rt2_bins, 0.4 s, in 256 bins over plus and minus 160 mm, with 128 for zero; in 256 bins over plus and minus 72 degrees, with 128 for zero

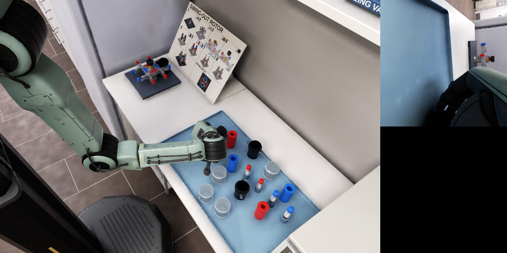R 544 -80 36, 69 9 -72, -23 97 -9, 45, tips 19 21 149, 31 85 150, 8 85 150, -13 48 79. Base. Camera 91 -565 949, 36 51 -79, 81 -59 -2

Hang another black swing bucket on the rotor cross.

0 128 129 139 127 132 124 197 129 141 125 127 120 127 128 120 126 128 128 124 128 128 128
